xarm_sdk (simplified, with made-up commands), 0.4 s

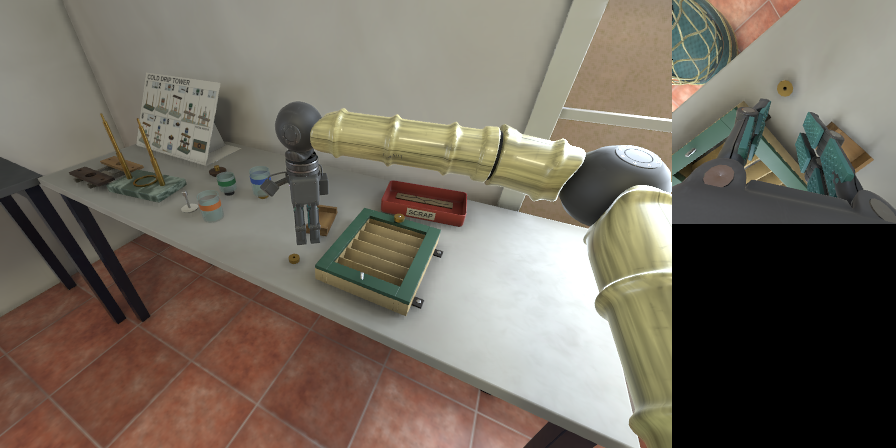R 656 191 86, 1 0 -100, 93 36 0, 45. Base. Camera 136 17 498, 79 16 -59, 20 -98 0
arm.set_servo_cartesian([655.5, 191.4, 86.2, 179.7, 0.1, 110.8])
arm.set_gripper_position(344)
base.move(0.0, 0.0, 0.0)

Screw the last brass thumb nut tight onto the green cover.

arm.set_servo_cartesian([636.5, 219.8, 80.0, 179.7, 0.1, 139.3])
